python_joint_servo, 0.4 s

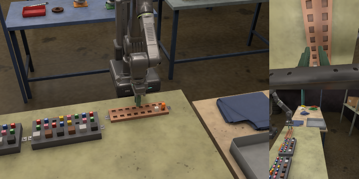R joints 1 26 109 0 45 89, 425 -75 85, 0 0 -100, -100 1 0, 21. Torso joints 510. Base. Camera 1478 -339 971, -78 18 -60, 23 97 0
arm.servo_j([0.026, 0.457, 1.895, -0.004, 0.788, 1.557])
arm.gripper.move(0.021)
torso.move(0.510)
base.move(0.000, 0.000, 0.000)

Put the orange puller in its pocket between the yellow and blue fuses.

arm.servo_j([-0.240, 0.460, 1.903, -0.004, 0.779, 1.823])
